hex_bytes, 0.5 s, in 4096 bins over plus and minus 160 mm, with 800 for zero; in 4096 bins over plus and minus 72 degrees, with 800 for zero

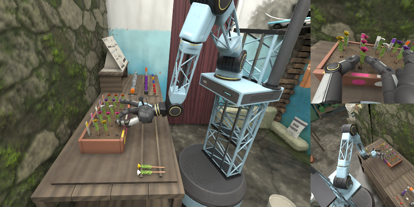R -159 427 674, -96 29 -2, -5 -10 99, 10, tips 0 -18 176, 30 115 164, 0 15 178, -30 116 164. Camera 553, 2 44 90, 100 -4 0

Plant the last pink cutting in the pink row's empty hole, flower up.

7E97F5804800800800FFF800800800800800800800800800800800800
